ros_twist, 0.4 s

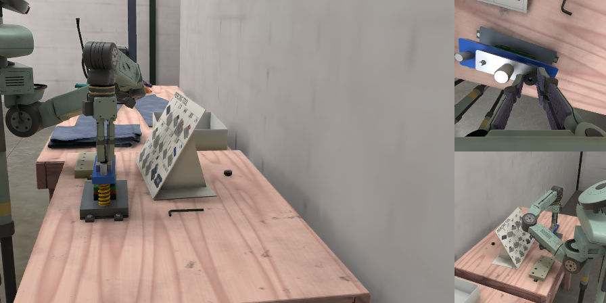R 285 -502 156, 0 0 -100, -11 -99 0, 25. Base. Camera -191 -1710 497, 56 79 -25, 82 -58 4

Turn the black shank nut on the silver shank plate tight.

twist: {linear: {x: 0.001, y: 0.000, z: -0.001}, angular: {x: 0.00, y: 0.00, z: -1.95}}
gripper: {position: 0.021}
cmd_vel: {linear: {x: 0.000, y: 0.000}, angular: {z: 0.000}}
